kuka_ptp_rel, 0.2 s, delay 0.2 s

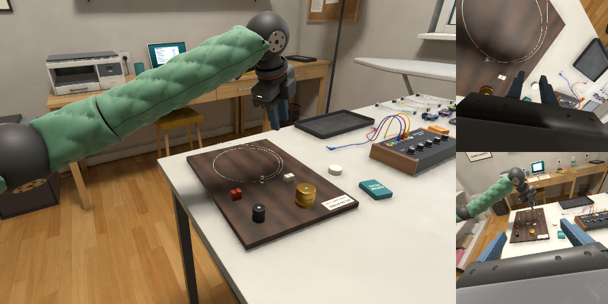R joints 28 43 5 118 -92 72 -22, 739 -356 331, 58 75 -30, 80 -60 5, 110. L joints 69 11 -52 72 46 -94 -61, 998 -35 151, 34 -10 -94, 90 -26 35, 31. Torso joints 588. Camera 392 -188 381, 80 39 -46, 43 -90 -3

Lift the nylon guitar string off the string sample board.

L: PTP_REL {A1 -0.08, A2 -0.27, A3 1.21, A4 -2.98, A5 -0.29, A6 -1.53, A7 5.02}
L: GRIP(34.2)
